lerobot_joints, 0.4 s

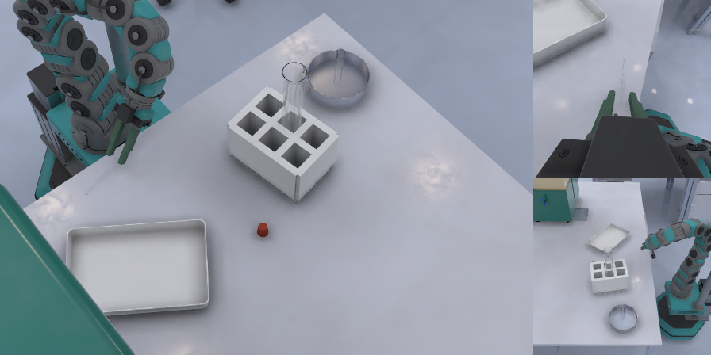R joints -26 -5 3 26 -45 34 102, 359 -106 796, 13 -63 -77, -98 -20 0, 26. Torso joints 183. Camera 1335 -492 2391, -38 33 -86, 64 77 1
{"j1.pos": -25.9, "j2.pos": -5.3, "j3.pos": 3.2, "j4.pos": 26.2, "j5.pos": -45.2, "j6.pos": 33.7, "j7.pos": 101.6, "grip.pos": 32, "t1.pos": 182.9}

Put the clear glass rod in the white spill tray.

{"j1.pos": -25.7, "j2.pos": -5.3, "j3.pos": 3.1, "j4.pos": 26.4, "j5.pos": -45.0, "j6.pos": 33.4, "j7.pos": 102.0, "grip.pos": 27, "t1.pos": 182.9}
